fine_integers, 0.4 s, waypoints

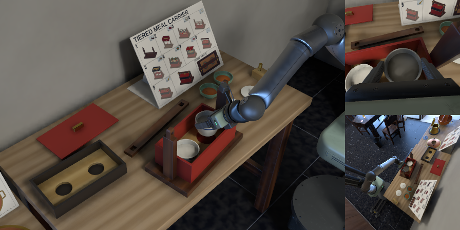R 389 550 904, 72 -1 -69, -1 -100 1, 87. Base. Camera -254 1359 1849, 53 -52 -67, -69 -72 1
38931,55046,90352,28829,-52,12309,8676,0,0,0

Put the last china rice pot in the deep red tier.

38862,55076,86262,28840,-43,12298,7669,-2,20,0
